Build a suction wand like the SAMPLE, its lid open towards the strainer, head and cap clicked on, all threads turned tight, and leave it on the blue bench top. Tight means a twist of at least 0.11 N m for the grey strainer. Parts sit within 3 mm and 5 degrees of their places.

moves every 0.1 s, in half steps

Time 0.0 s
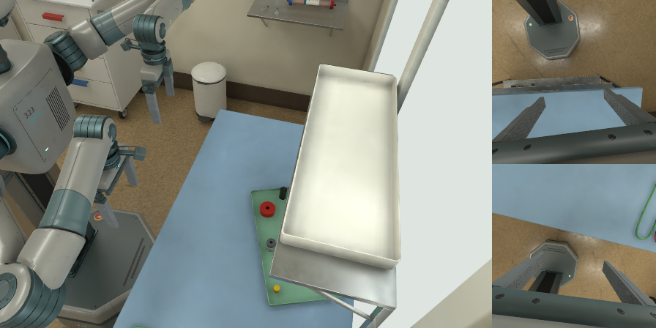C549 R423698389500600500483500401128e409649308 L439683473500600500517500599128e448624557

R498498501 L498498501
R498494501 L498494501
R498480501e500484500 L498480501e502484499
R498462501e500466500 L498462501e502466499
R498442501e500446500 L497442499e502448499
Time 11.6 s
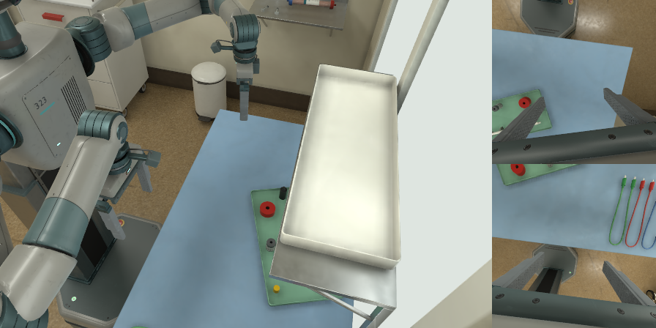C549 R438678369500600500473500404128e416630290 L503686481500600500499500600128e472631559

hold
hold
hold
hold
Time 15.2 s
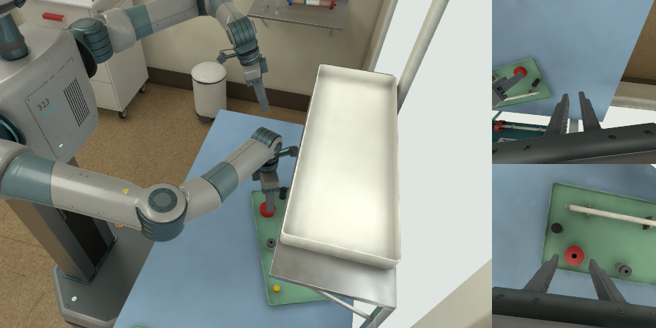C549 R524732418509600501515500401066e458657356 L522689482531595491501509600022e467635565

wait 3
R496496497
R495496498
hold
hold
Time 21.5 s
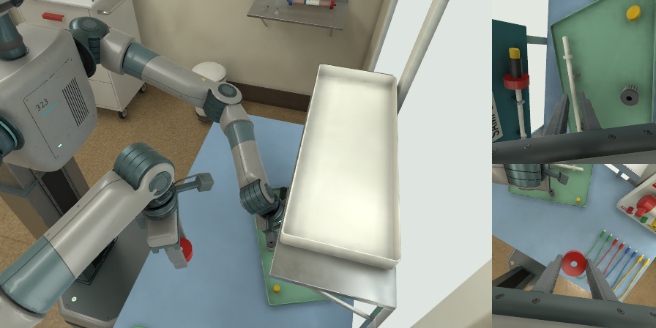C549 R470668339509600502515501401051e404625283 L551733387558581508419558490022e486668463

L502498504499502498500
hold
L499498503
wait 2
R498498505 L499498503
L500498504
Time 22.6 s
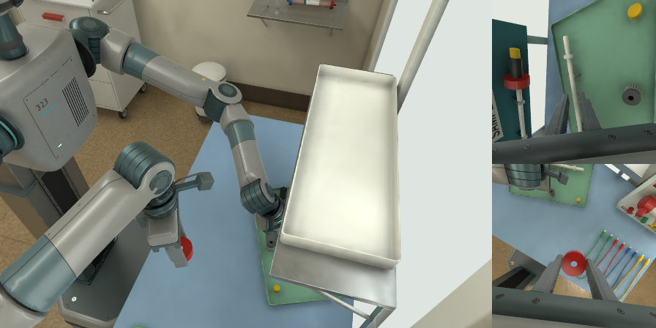C549 R471668339509600502515501401051e405625283 L551733387558581507420559491022e486668464

hold
L504508505
L513520505
L523536507
L530544508
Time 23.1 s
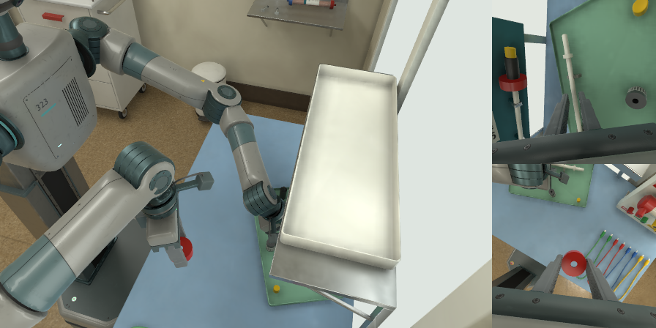C549 R470668339509600502515500401051e405625283 L554736388558581507420559491022e485669463

L530542508
L526534508499500498500
L516524506
L511516504
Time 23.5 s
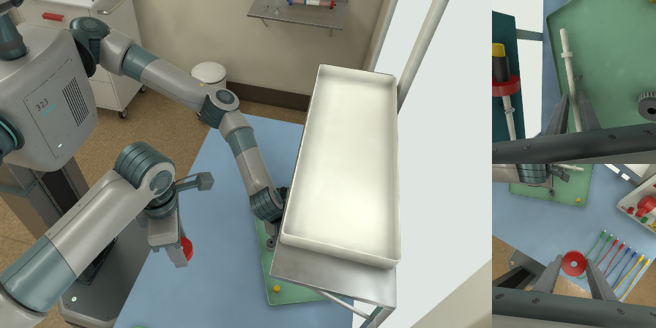C549 R471668339509600502515501401051e405625283 L558742389558581507420559491022e484672461

hold
hold
L499500503
hold
L499498503498500501478
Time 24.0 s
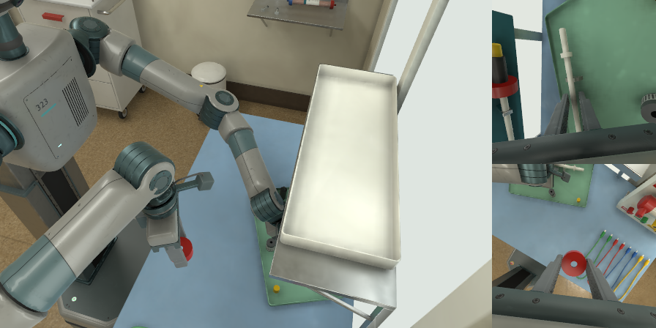C549 R470668339509600502515501401051e405625283 L558743388559581507420559490022e483672460

hold
hold
L497498504
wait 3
L497478504
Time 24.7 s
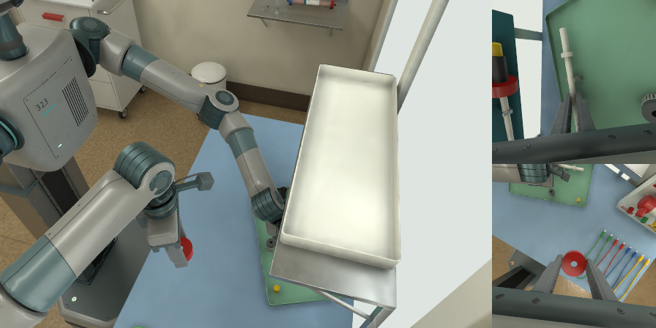C549 R471668339509600502515501401051e405625283 L559743389558581507420559490011e484672460

L493460499
L476450483
L452450465498502501500
L420448459493502503500
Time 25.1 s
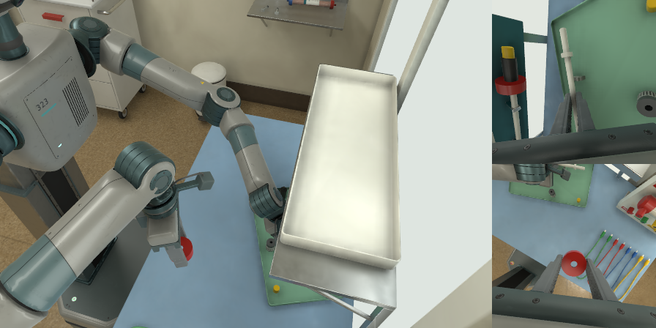C549 R471668339509600502515501401051e405625283 L556737387558581506420559490011e485670461

L395438462484504508500
L385428478470506512500
L386420493460506515500
L396418501455508517500
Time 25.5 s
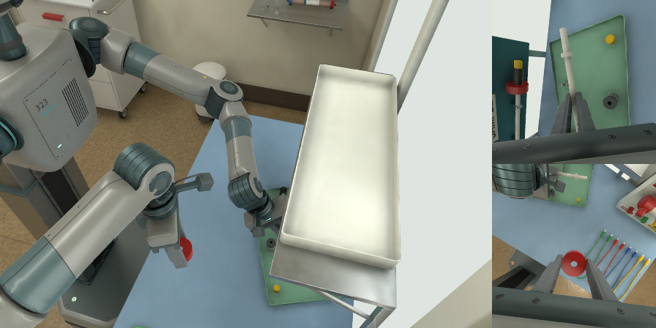C549 R470668339509600502515501401051e405625283 L540727381555583494417554485011e487668469

L405418506453508518500e512518603
L415420508451510519500
L422424509451510517500
L427428511451512517500
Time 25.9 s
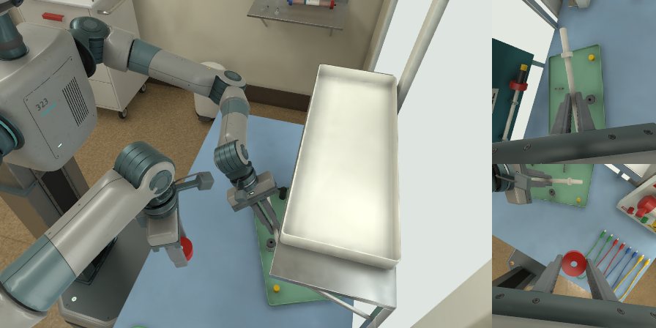C549 R470668339509600502515501401051e405625283 L526715381546584470411541477011e489671486

L432430511451512517500
L436436511452514516500
L441438511451514514500
L443442512451516514500
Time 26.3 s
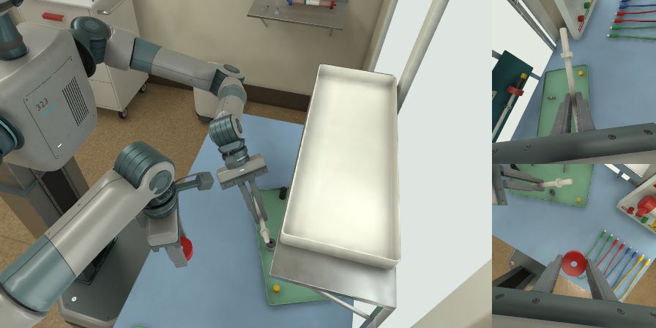C549 R470668339509600502515501401051e405625283 L517706382538578449407528475011e487676501

L445446511451516513500
L447448510451518513500
R498496505 L447454510450518511500
R500488522500494500500e516488510 L450458511452520510500
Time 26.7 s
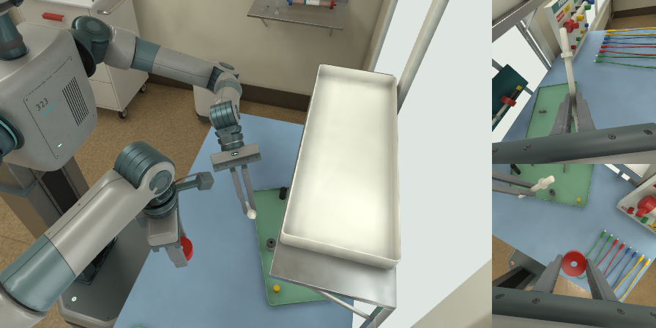C549 R470668339509600502515501401051e405625283 L507697384526561425403514478011e482683514

R501480548500490500500 L450462511451520508500
R505468580499482498500 L452466510451520508500
R506458606499478498500 L454472511450520506500
R508450623500472500500 L456478510452520506500
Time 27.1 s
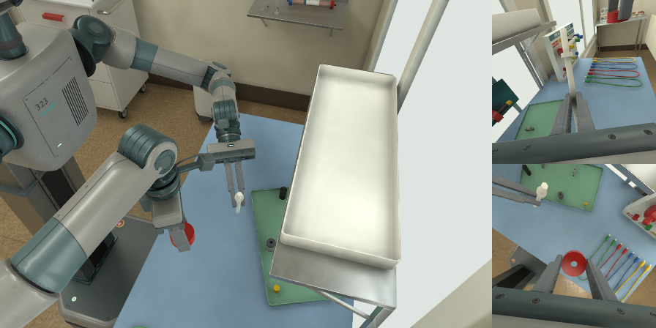C549 R471664349509600502523500403051e411621287 L500692385514541410401505486011e474690525

R507448630500472500500 L456482510451520504500
R507450625500472500500e581458572 L460488510453518503500
R505452617500474500500 L464494508454514502500
R506458604500476500500e561454566 L472500507461512501500
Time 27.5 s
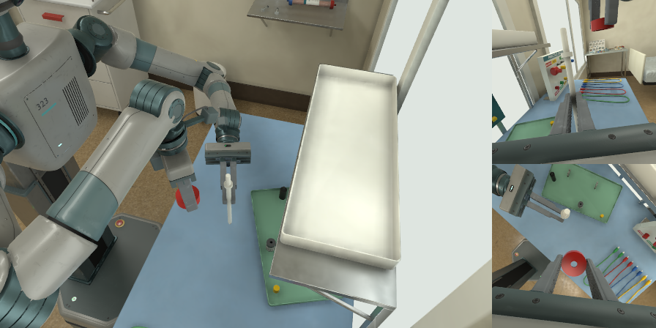C549 R473658366509600503535500406051e424615298 L494690386505519402400501495011e468695533

R503464589500480500500e543446557 L479502503465508501500
R502474564502486499500e526456541 L487502502476506501500
Re511470523 L491500500485502501500
R498492514 L494498501
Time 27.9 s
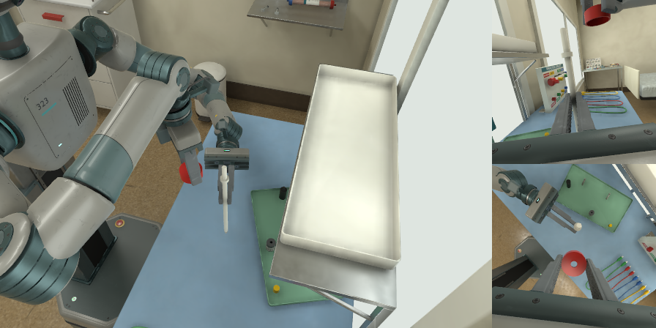C549 R474652379508600504545500411051e429607305 L491691387500502400400499500011e460704532

L496498500497500499500
hold
hold
hold
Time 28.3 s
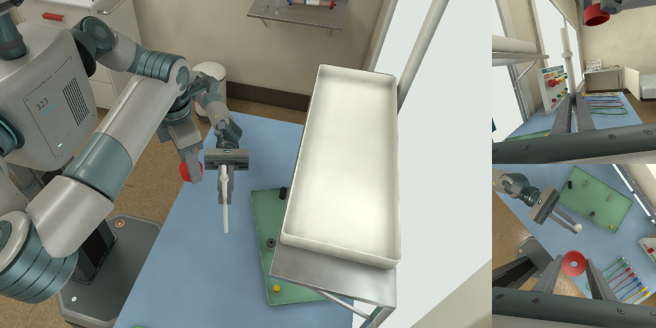C549 R474652380508600505546500411051e429607305 L491691387500500400400500500011e459705532

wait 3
R496498497 L495496498
hold
hold
L497498499
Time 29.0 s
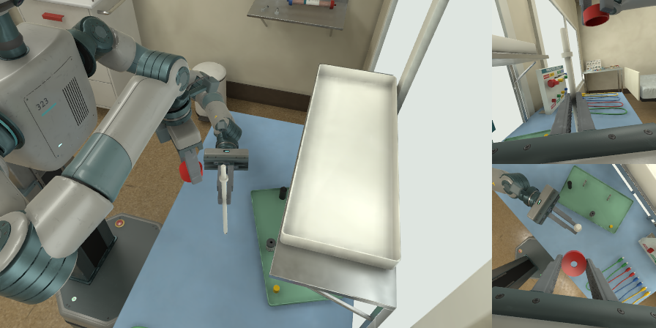C549 R473652380508600505546500411051e429607305 L491691387500500400400500500011e460705532

L497498499
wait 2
R533502517
R566504535
R596508552498500501500
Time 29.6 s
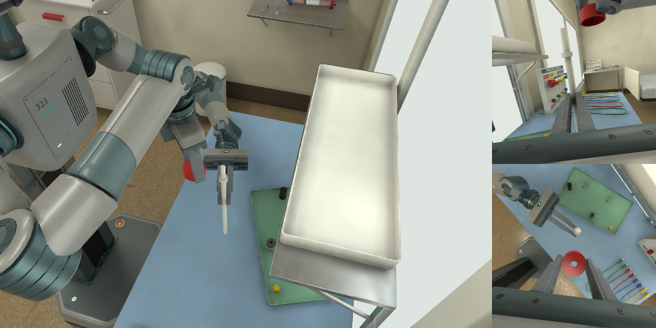C549 R477652382508600505546501411051e431607308 L491691387500500400400500500011e460705532

R603510557
R576506543
R543502524
hold
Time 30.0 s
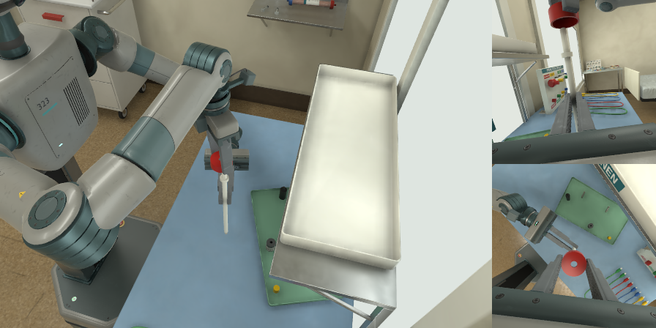C549 R491654389507600504546500411051e440608318 L491691387500500400400500500011e460705532

R500498500
R497508499
R498518501
R498528501
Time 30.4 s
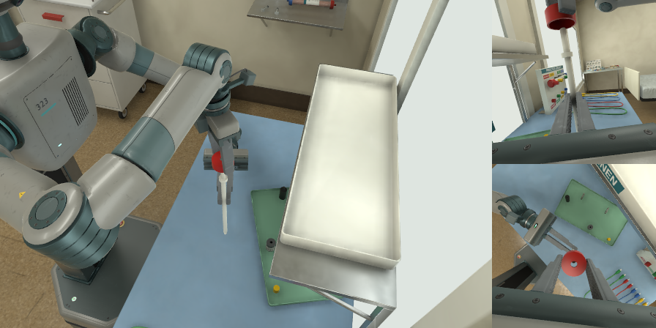C549 R491655389508600504546500411051e440608318 L491691387500500400400500500011e460705532

R497534499
R497538499
R497540499
R497546499e505526496
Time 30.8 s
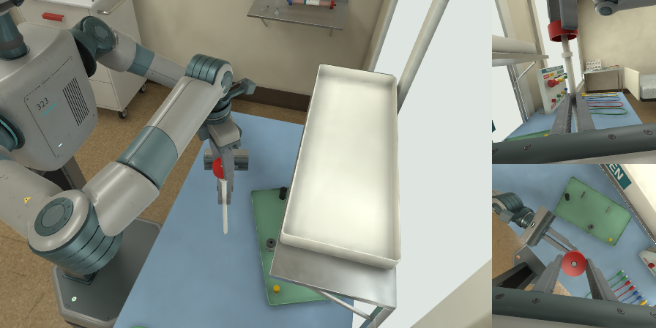C549 R491660389508600504546500411051e440612317 L491691387500500400400500500011e460705532

R497552499e504530494
R496552500e500526491
R496542500e501526493
R496526502
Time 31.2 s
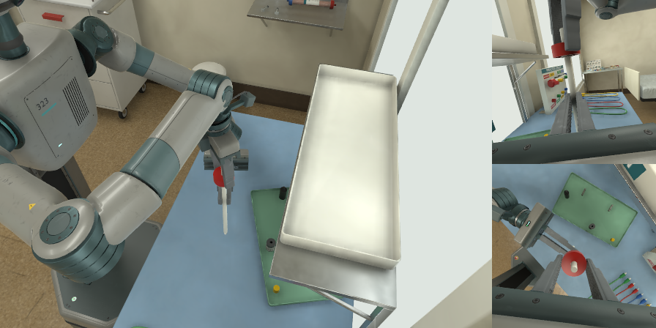C549 R491668389508600504546500411051e441616316 L491691387500500400400500500011e460705532

hold
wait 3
R497500499500500500511
hold
hold
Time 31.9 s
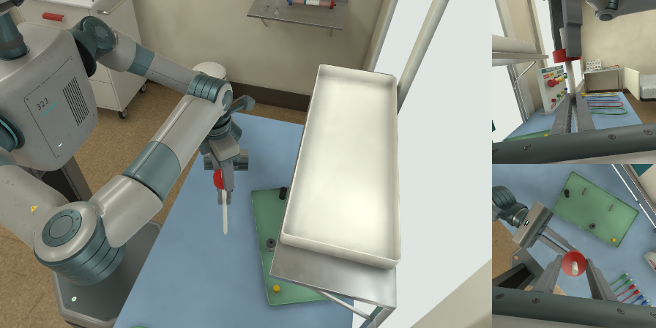C549 R491670389508600504546500411051e441617316 L491691387500500400400500500011e460705532

R497498499
hold
hold
R497488499497500504500
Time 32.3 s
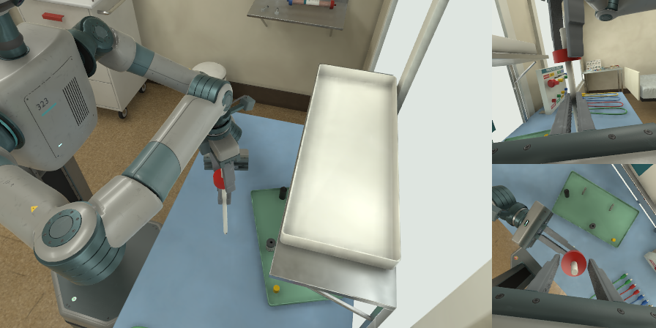C549 R491670389508600504546500411062e441617316 L491691387500500400400500500011e460705532

R496472497494500512500
R495464498492500515500
R496472500
hold
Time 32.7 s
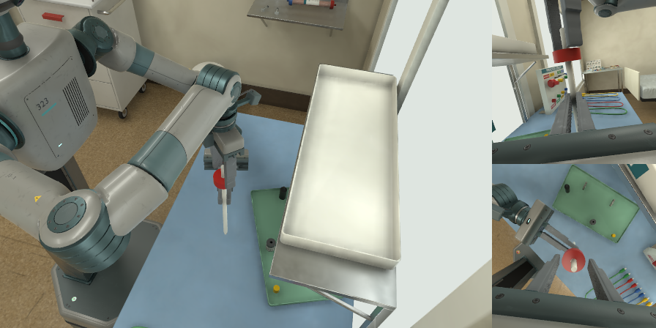C549 R491666389501600500546500411062e442614319 L491691387500500400400500500011e460705532

R497494499499500503500
hold
hold
R497498499500500500460
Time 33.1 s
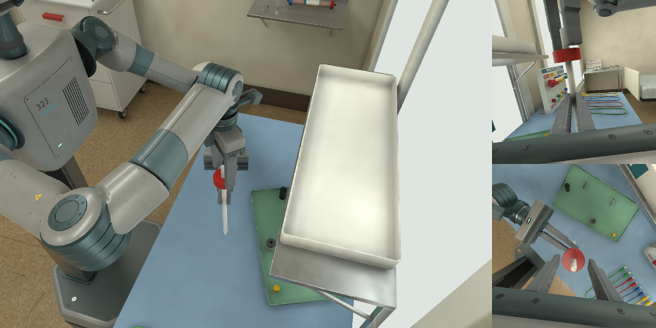C549 R491666389500600500546500411062e443614320 L491691387500500400400500500011e460705532

R498498501500500500460
R497498499500500500460
R497498499500500500474
hold
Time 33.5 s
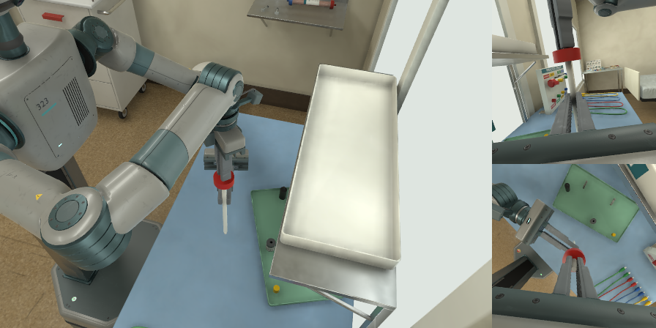C549 R491666389500600500546500411011e443614320 L491691387500500400400500500011e460705532

hold
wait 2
L497498499500500500525
hold
hold
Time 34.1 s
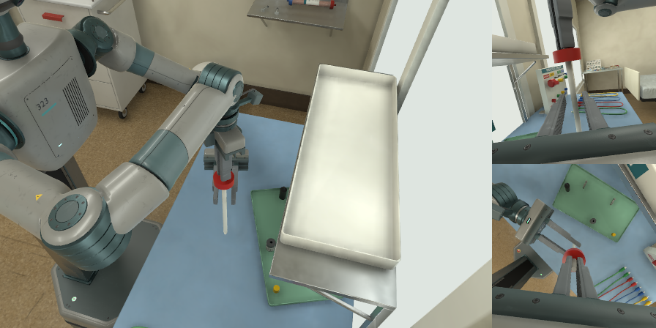C549 R491666389500600500546500411011e443614320 L491691387500500400400500500036e460705532

hold
L497502508
L496512524
L504530540504500500500
R496498502 L515550550513502500500
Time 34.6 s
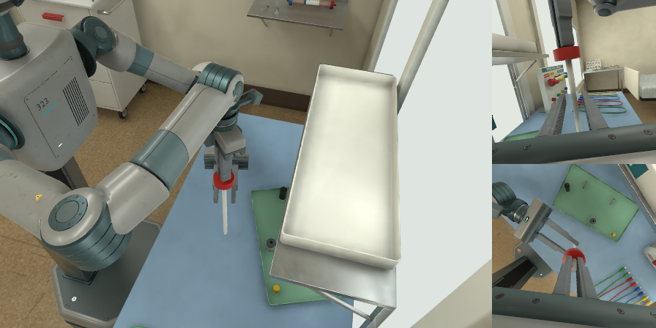C549 R491666389500600500546500411011e443614320 L491693390500500400400500500036e458706534

L534562543526502499500
L549568528539504497500
L560570513547504497500
L567568505552504497500
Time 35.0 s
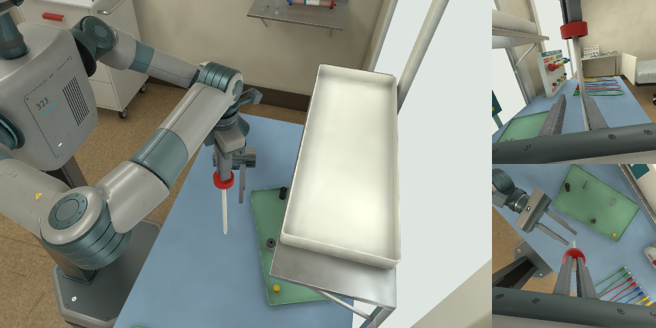C549 R491666389500600500546500411011e443614320 L497703395498517401400500502036e461700538

L569568505555502498500
L569566505555502498500
L570566506555502498500
L571566506555502498500
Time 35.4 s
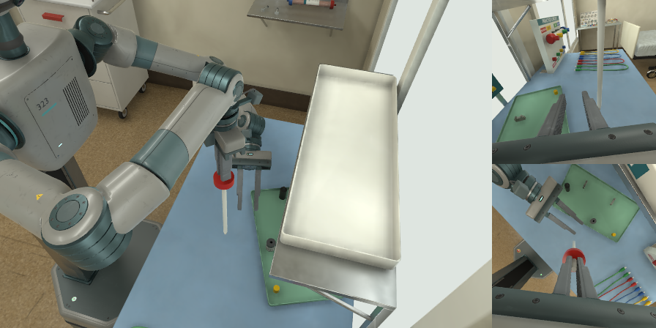C549 R491666389500600500546500411011e443614320 L508714396497544410400500504036e473688532

L573572500552502497500
L578582487549502496500
L573584476541502498500
L559576465528502498500
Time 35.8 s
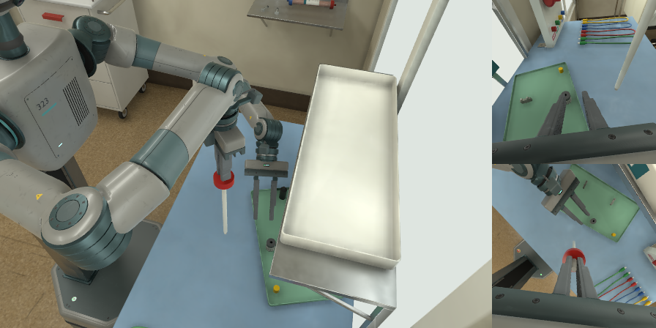C549 R491666389500600500546500411011e443613320 L520726394496566425400500505036e481682519

L538556468
L519532480
L507514492504498498500
hold
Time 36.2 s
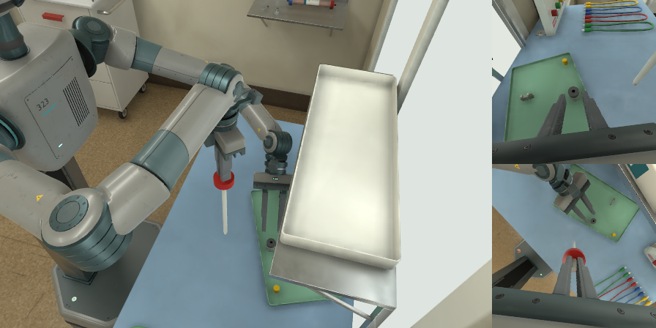C549 R491666389500600500546500411011e443613320 L526733390495570429400500506036e483682511

hold
L497498499
hold
L497508488
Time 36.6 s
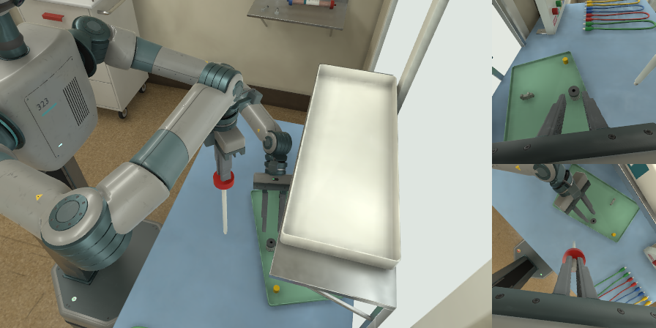C549 R491666389500600500546500411011e443613320 L526734390496571430400500505036e483682510

L495528467
L494542454
L493544452
L495532467499500498500
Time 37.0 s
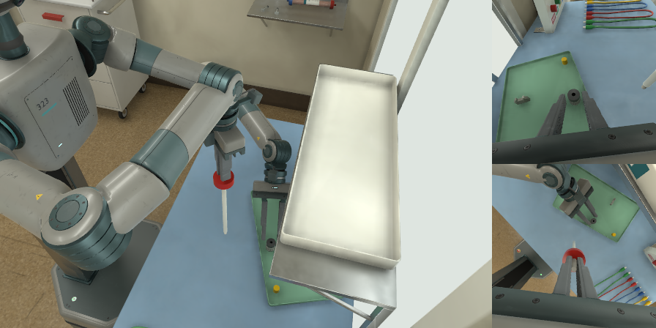C549 R491666389500600500546500411011e443613320 L525738386496571430400500506036e483684505

L496518482
L497506493
hold
hold
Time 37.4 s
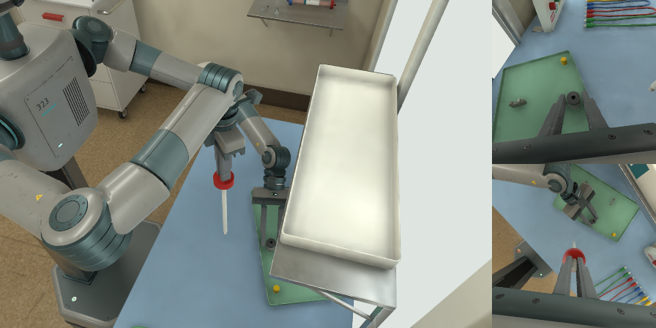C549 R491666389500600500546500411011e443613320 L525742383496571429400500506036e482686502

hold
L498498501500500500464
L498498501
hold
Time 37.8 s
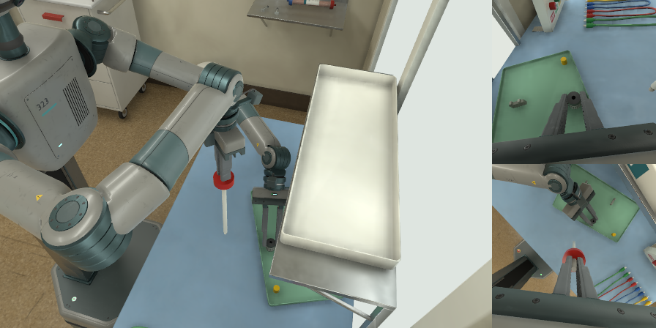C549 R491666389500600500546500411011e443613320 L525742383496571429400500506027e482686502

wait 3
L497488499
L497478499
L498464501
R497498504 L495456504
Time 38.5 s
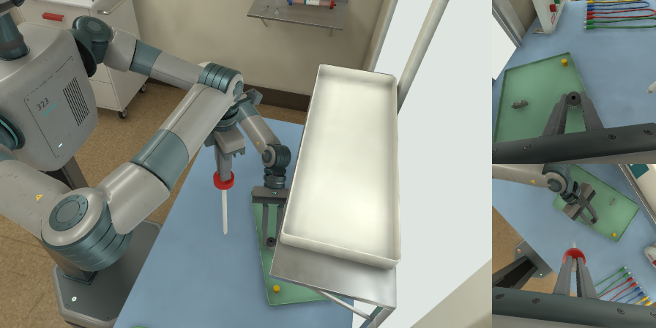C549 R491666389500600500546500411011e443613320 L525739382496571429400500506027e483685503

R495496518500498500500 L486464522
R495490540500494500500 L473474546500498500500
R494480570500490500500 L457486581
R492466595499488498500 L443492607498496501500
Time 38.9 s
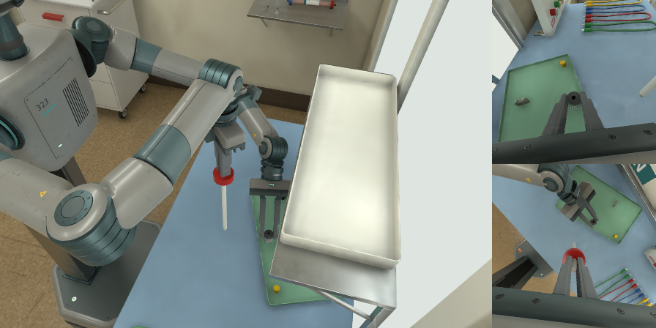C549 R491665393500600500548500412011e445613324 L522735388497571429400501504027e483683510

R491454611499486498500 L434494625498496501500
R490444618499486498500e534460594 L428494632498496501500
R489442621502486499500e533458602 L427494630500496500500
R489446621502486499500 L427496630501496502500
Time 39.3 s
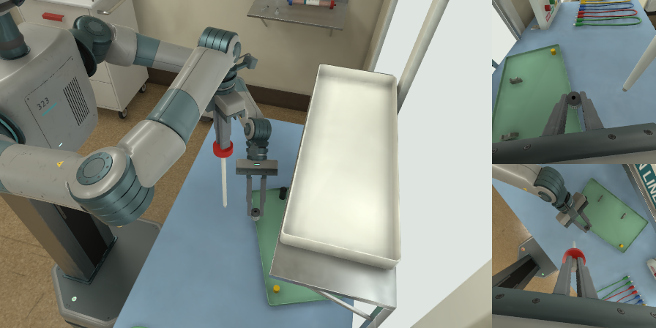C549 R490659409500600500553500415011e450607338 L514734405499570429400501502027e476682533

R491460620502486499500 L429498630501496502500
R492474622500486500500 L429498630501496502500
R491488624500486500500 L427500630501496502500
R491500624500486500500 L427502629500496500500
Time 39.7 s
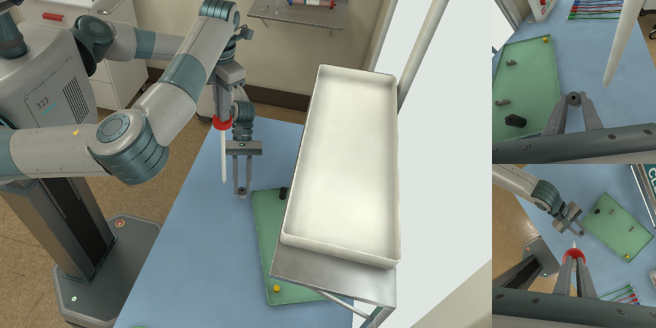C549 R489653430500600500560500420011e454603355 L501734428501570429400500499027e465679553

R491520624502486499500 L428512628500496500500e420456614
R491538620502486499500 L430520622500496500500
R491542602502488499500 L440522606
R493538581 L451522583501498502500
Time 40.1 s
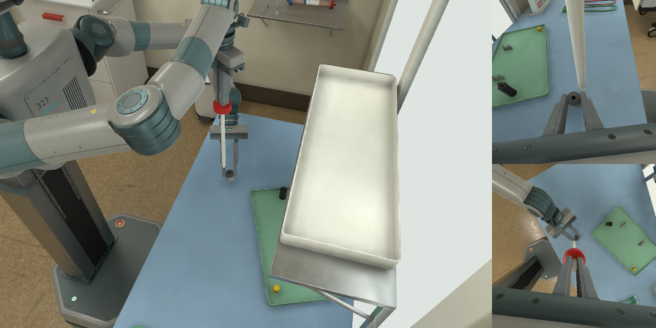C549 R488657450500600500566500425011e457605371 L491737448503570429400501496027e452672570

R493546550502494499500 L470524552
R496558524 L481528525
R496558506 L492526506
R497544499 L497522499
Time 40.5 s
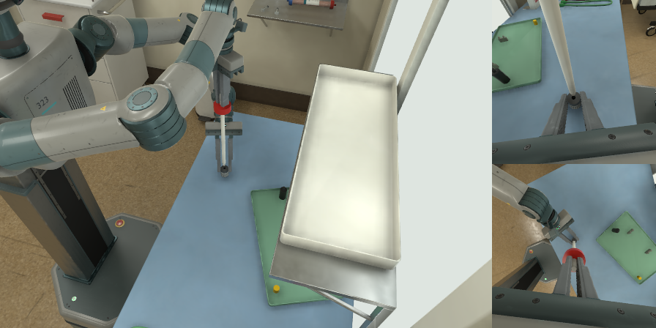C549 R487665456500600500568500427011e459610376 L487741455503570429400500496027e448670575

hold
R496508500
hold
hold
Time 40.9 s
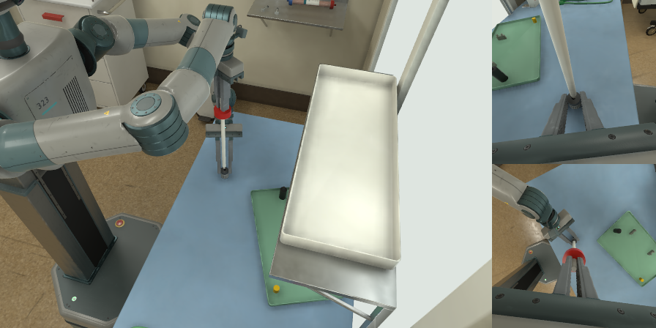C549 R487668456500600501568500427011e459612376 L487743455503571429400500496027e447671575

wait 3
R496498497
hold
R496498495
L498498496
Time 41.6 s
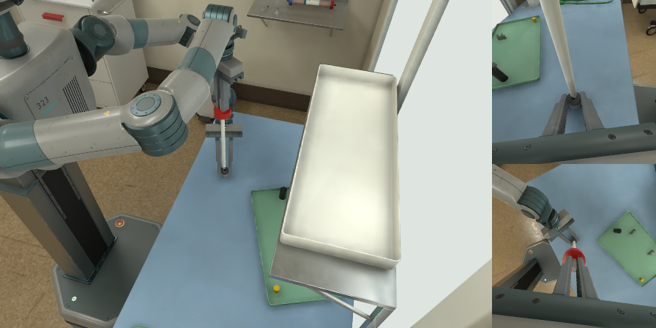C549 R487669456500600501568500427011e459612376 L487743455503571429400500496027e447671575

hold
hold
hold
R499500498
R501504497
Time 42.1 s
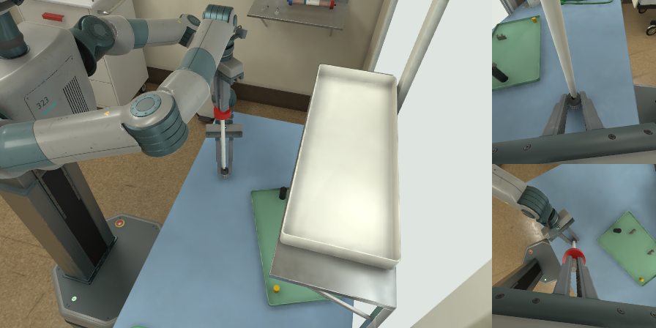C549 R487669456500600501568500427011e459612376 L487743455503571429400500496027e448671574

R501508497
R500512496
R500512496
R498512496
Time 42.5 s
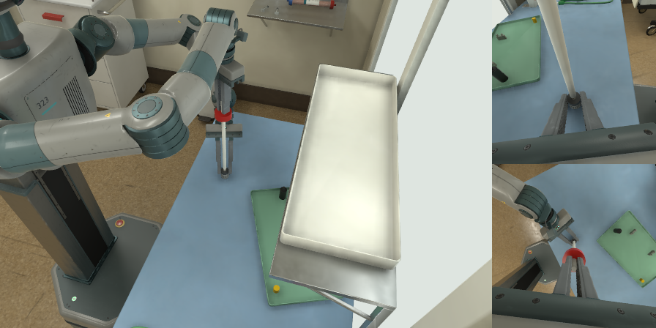C549 R488671456500600501568501427011e460613375 L487743455503571429400500496027e448671574

R496510497
R496510497
R497508499
R497506499500508500500e500498504
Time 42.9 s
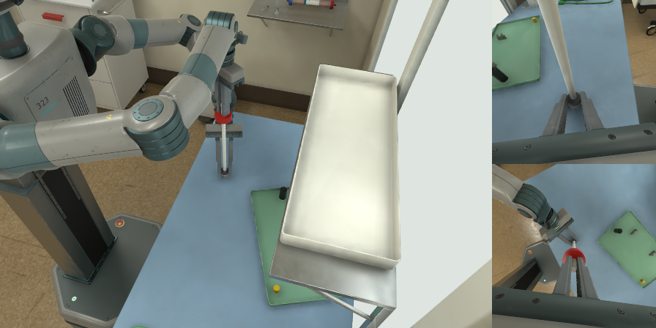C549 R488672456500600501568501427011e460614375 L487743455503571429400500496027e448671574

R497504499500548500500
R497504499498592501500
R496504497498630501500
R496504497498646501500
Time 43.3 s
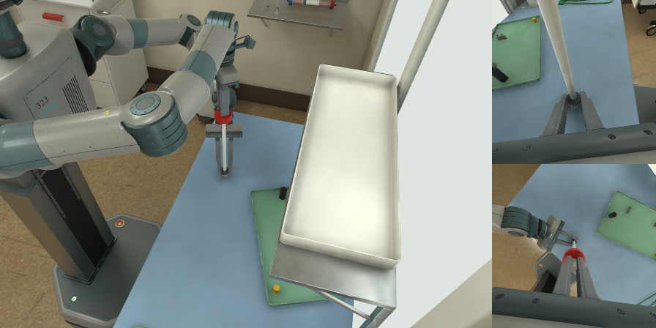C549 R488672456500600500528500404011e459611375 L487743455503570429400500496027e448671574

R496504497498654501500
R496504497498656501500
R496504497499656503500
R496504497498656501500e492474506
